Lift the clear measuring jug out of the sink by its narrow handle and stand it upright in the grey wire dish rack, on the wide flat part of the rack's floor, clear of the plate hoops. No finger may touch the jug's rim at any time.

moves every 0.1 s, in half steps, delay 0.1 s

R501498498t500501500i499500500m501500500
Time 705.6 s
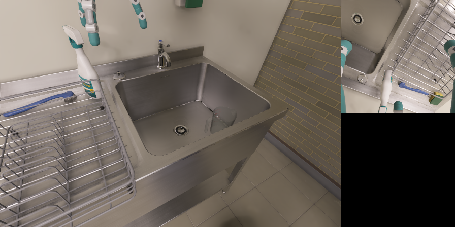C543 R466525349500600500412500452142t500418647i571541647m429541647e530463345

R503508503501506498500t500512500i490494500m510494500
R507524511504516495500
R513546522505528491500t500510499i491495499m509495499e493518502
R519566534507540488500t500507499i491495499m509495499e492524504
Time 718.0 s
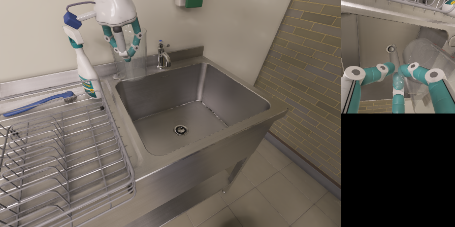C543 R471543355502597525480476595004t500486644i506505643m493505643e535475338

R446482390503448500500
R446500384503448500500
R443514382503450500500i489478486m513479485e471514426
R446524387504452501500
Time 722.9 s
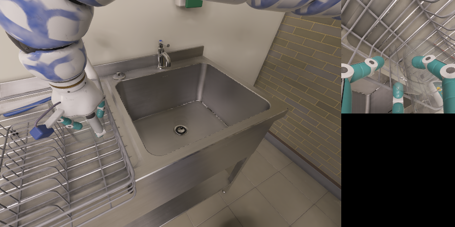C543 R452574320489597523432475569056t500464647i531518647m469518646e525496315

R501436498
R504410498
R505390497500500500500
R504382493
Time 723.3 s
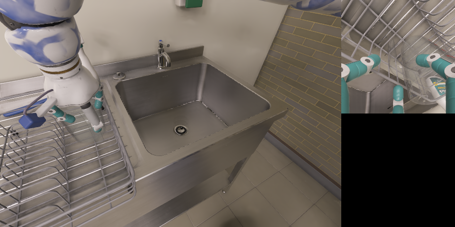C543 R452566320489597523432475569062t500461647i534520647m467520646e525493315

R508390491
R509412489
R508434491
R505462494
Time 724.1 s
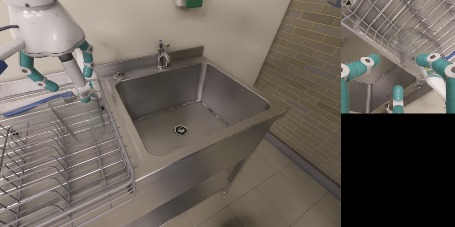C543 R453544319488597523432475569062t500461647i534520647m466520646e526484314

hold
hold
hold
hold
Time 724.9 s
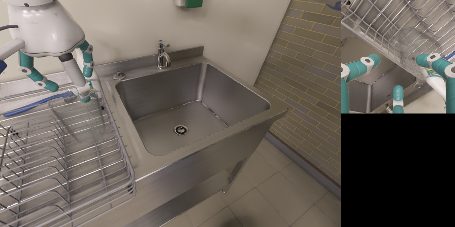C543 R453544319488597523432475569062t500461647i534520647m466520646e526484314

done
